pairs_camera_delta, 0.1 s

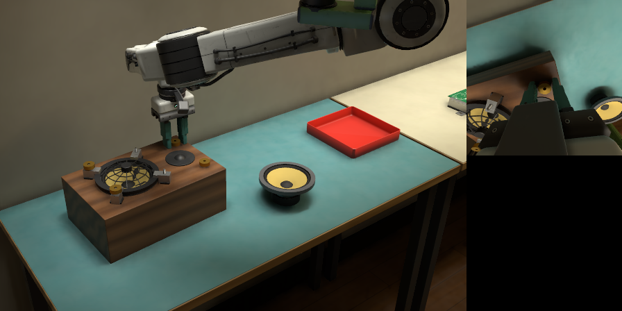R -146 -38 1457, 0 86 51, 84 -27 46, 33. Base. Camera 1650, 0 -86 -51

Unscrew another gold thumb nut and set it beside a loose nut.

position x=+0 y=-15 z=-9 rotation rx=+0.0 ry=+1.3 rz=+0.8 | base forward=+0 left=+0 turn_left=+0.0
